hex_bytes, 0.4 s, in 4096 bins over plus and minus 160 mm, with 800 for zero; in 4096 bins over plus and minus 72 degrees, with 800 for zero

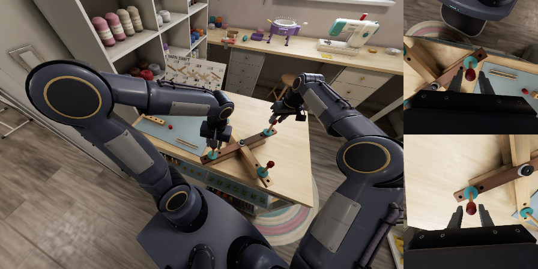R 363 493 447, -1 99 14, -100 0 -9, 36. L 52 495 307, 0 100 0, -96 0 27, 36. Base. Head 37 54. Camera 674, 0 81 59, 100 0 0

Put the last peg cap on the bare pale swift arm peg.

92E8C35B77F98257E7AD074D95969280D7FF800ACF800800800800800
